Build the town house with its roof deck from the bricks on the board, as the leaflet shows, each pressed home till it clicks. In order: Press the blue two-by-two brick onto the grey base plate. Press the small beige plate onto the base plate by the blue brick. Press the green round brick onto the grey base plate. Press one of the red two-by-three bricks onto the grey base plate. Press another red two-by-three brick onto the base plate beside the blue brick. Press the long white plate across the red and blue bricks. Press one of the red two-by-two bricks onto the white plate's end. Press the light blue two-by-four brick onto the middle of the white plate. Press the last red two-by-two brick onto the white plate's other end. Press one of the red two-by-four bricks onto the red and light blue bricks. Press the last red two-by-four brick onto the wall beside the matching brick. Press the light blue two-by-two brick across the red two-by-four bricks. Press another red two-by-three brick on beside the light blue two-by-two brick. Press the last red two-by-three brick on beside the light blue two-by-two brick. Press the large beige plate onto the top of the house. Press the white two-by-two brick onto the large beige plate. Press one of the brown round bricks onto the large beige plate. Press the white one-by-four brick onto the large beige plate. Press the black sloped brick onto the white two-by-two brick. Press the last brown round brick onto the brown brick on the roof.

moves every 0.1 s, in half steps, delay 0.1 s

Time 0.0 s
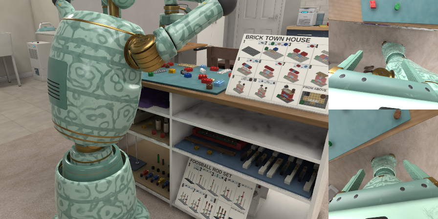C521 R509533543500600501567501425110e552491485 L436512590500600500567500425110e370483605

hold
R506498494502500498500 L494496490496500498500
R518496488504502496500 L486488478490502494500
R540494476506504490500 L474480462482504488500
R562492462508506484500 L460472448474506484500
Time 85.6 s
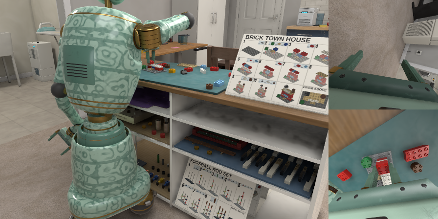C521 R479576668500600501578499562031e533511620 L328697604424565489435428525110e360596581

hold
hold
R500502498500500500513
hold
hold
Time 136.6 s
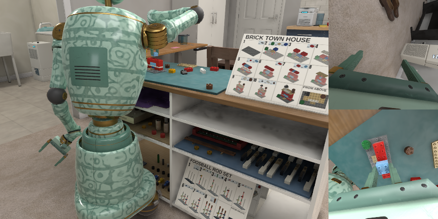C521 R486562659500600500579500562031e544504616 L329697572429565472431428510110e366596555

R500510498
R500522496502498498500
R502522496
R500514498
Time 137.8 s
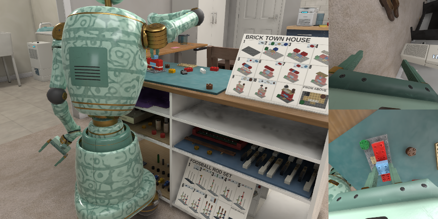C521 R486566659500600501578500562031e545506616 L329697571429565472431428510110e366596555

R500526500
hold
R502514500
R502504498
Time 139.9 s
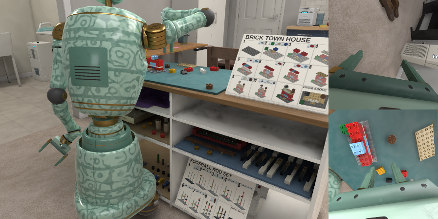C521 R507559657500600501576499565044e556506603 L329697572429565472431428510110e366596555

R606510488500488500500
R608514488500486500500
R608518488500484498500
R604520488498484498500
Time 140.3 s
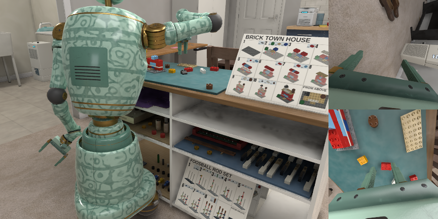C521 R533561655499600501568500573044e564513591 L330697572429565472431428510110e366596555

R604522488498484500500
R604526488500484500500
R604530488500486498500
R604532490500490498500
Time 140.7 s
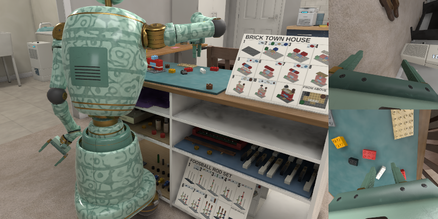C521 R555566653499600500559501580044e568518582 L329697572429565472431428510110e366596555

R598534490500492498500
R592536490502492498500
R576530492
R552520496500498498500
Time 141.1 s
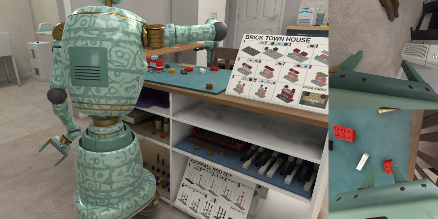C521 R576574651500600500554500584044e569523579 L330697572429565472431428510110e366596555

R528510498
R510504500
R502500500502500500500
hold
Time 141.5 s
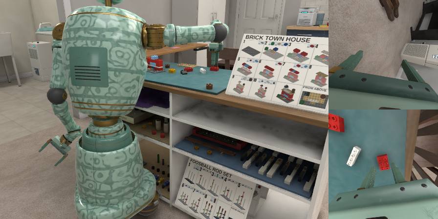C521 R581576651500600500554500584044e569524579 L330697572429565472431428510110e366596555

hold
R500512500e500496502
R502528500
R502536500
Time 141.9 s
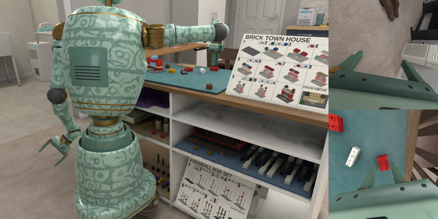C521 R581578651500600500554500584044e569524579 L329697572429565472431428510110e366596555

R500536500
R498522500
hold
hold
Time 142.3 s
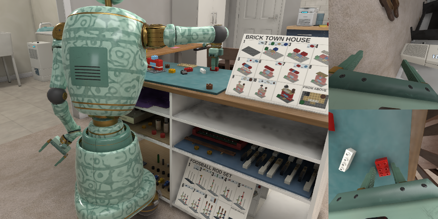C521 R581584651500600500554500584044e569526579 L330697572429565472431428510110e366596555

R500500500
R500500500500500500460
R500500500500500500460
R500498498500500500465
hold
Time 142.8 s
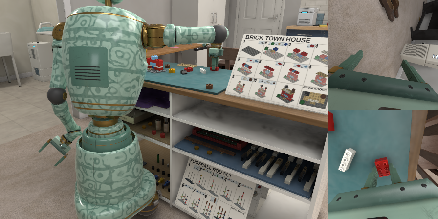C521 R581584651500600500554500584031e569526579 L329697572429565472431428510110e366596555

R496492500
R492478502
R474464504
R450456508
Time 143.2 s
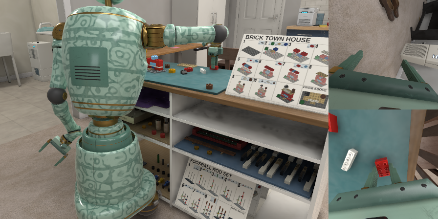C521 R580581651500600500554500584031e569525579 L330697572429565472431428510110e366596555

R426456512500504500500
R410456516500506500500
R398458518498506500500
R394462520498508502500
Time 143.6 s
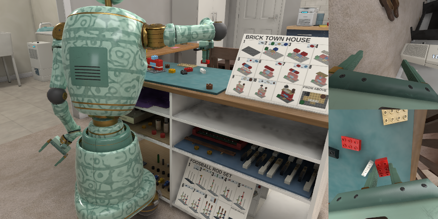C521 R564572654501600501556499583031e569522580 L329697572429565472431428510110e366596555

R394464520498510502500e488472536
R392466520500512502500e484464540
R392468520500514500500e480466546
R390470520500516500500
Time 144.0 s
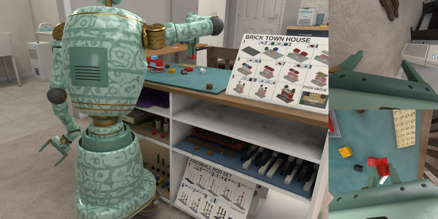C521 R542565657500600500562500578031e566516588 L330697572429565472431428510110e366596555

R390476520500516500500
R392478520500514502500
R388480520500514502500
R390484520500514500500
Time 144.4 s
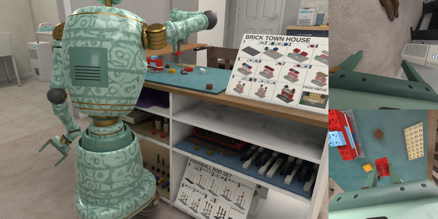C521 R518560661500600500571500571031e559510599 L330697572429565472431428510110e366596555

R388486520500512500500
R390490520500510502500
R396494520502508502500
R402498518502506502500
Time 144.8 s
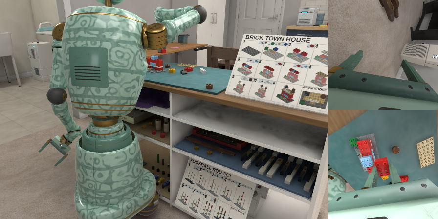C521 R495557665501600499576500564031e548503612 L329697572429565472431428510110e366596555

R422504514502506502500
R444510510
R470512506
R490506502500500500500
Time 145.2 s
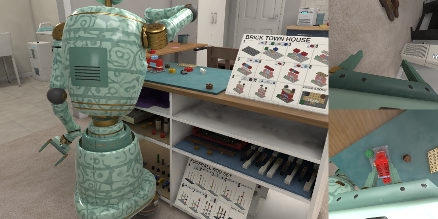C521 R480559667500600500579500562031e537501621 L329697572429565472431428510110e366596555

hold
hold
R500510496502500500500
R502522496
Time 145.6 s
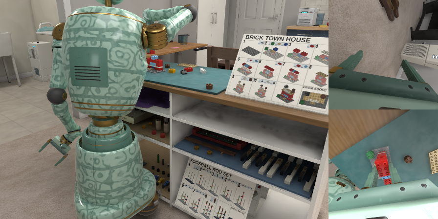C521 R479560667500600500579500562031e536502622 L329697572429565472431428510110e366596555

R502524496502500500500
R502520496
R500516496
R500514498
